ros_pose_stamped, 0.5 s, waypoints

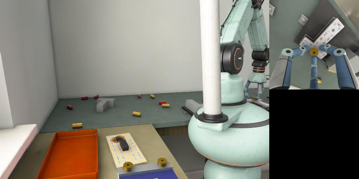R -40 -498 52, 0 0 -100, 39 92 0, 33, tips 0 -25 147, 22 12 147, -21 12 147. Base. Camera -327 775 381, 70 -67 -25, -70 -72 0
pose: {position: {x: -0.0404, y: -0.4978, z: 0.0522}, orientation: {x: 0.201, y: 0.980, z: 0.000, w: 0.001}}
gripper: {position: 0.0332}
thumb: {thumb_x: 0.0000, thumb_y: -0.0246, thumb_z: 0.1467}
index: {index_x: 0.0216, index_y: 0.0121, index_z: 0.1466}
middle: {middle_x: -0.0212, middle_y: 0.0122, middle_z: 0.1466}
base: {forward: 0.0000, left: 0.0000, turn_left: 0.000}

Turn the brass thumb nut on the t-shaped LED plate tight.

pose: {position: {x: -0.0404, y: -0.4978, z: 0.0512}, orientation: {x: 0.206, y: 0.979, z: 0.000, w: 0.001}}
gripper: {position: 0.0232}
thumb: {thumb_x: 0.0000, thumb_y: -0.0196, thumb_z: 0.1467}
index: {index_x: 0.0166, index_y: 0.0101, index_z: 0.1466}
middle: {middle_x: -0.0172, middle_y: 0.0092, middle_z: 0.1466}
base: {forward: -0.0001, left: 0.0000, turn_left: 0.000}
